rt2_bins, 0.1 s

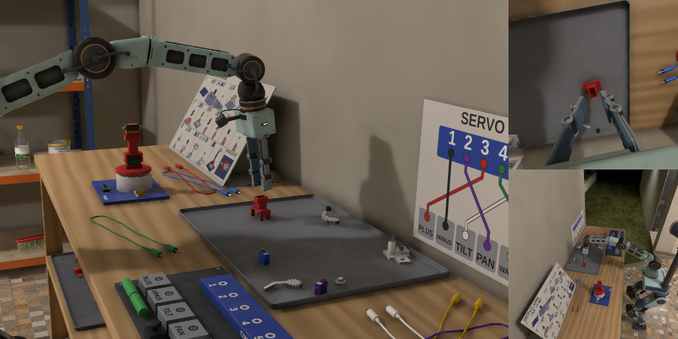R 746 -83 105, 14 1 -99, -10 100 0, 35. Base. Camera 91 -1502 540, 39 88 -25, 91 -40 1

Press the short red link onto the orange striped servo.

0 128 128 127 128 128 128 190 128 128 128
